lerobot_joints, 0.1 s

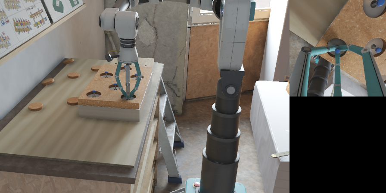R joints 95 10 -100 97 -88 81 -12, 402 117 93, 0 0 -100, 15 -99 0, 1, tips 0 -9 198, 6 3 198, -5 3 198. Torso joints 384. Base. Camera 169 1370 690, 12 -90 -43, -99 -14 1
{"j1.pos": 94.9, "j2.pos": 9.5, "j3.pos": -99.7, "j4.pos": 96.6, "j5.pos": -87.6, "j6.pos": 80.5, "j7.pos": -12.0, "grip.pos": 1, "thumb_x.pos": 0.0, "thumb_y.pos": -8.7, "thumb_z.pos": 198.0, "index_x.pos": 5.6, "index_y.pos": 2.5, "index_z.pos": 197.6, "middle_x.pos": -5.1, "middle_y.pos": 2.6, "middle_z.pos": 197.8, "t1.pos": 384.2, "forward.pos": 0.0, "left.pos": 0.0, "turn_left.pos": 0.0}

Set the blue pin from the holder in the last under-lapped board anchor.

{"j1.pos": 94.9, "j2.pos": 9.6, "j3.pos": -99.7, "j4.pos": 96.6, "j5.pos": -87.6, "j6.pos": 80.5, "j7.pos": -12.0, "grip.pos": 0, "thumb_x.pos": 0.0, "thumb_y.pos": -6.7, "thumb_z.pos": 198.0, "index_x.pos": 2.6, "index_y.pos": 0.5, "index_z.pos": 196.6, "middle_x.pos": -2.1, "middle_y.pos": 0.6, "middle_z.pos": 196.8, "t1.pos": 384.1, "forward.pos": 0.0, "left.pos": -0.1, "turn_left.pos": 0.0}
